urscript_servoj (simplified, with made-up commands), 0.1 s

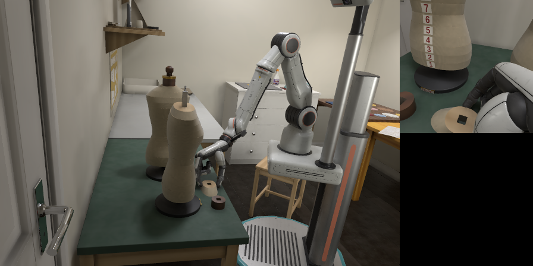R joints -32 20 139 136 37 -132, 428 375 23, -14 50 -85, 92 38 7, 33, tips 24 27 176, 23 101 178, 9 62 96, -14 57 86, -30 56 77. Torso joints 445. Base. Camera 280 1464 608, 17 -93 -32, -97 -21 8
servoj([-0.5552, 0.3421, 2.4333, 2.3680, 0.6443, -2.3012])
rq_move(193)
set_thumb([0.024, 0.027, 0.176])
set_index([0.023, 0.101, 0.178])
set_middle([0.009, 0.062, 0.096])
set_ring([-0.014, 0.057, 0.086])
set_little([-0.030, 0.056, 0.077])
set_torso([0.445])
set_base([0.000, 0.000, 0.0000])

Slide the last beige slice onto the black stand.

servoj([-0.5569, 0.3430, 2.4350, 2.3746, 0.6478, -2.3103])
rq_move(220)
set_thumb([0.026, 0.068, 0.165])
set_index([0.027, 0.061, 0.165])
set_middle([0.009, 0.062, 0.092])
set_ring([-0.015, 0.058, 0.082])
set_little([-0.030, 0.058, 0.074])
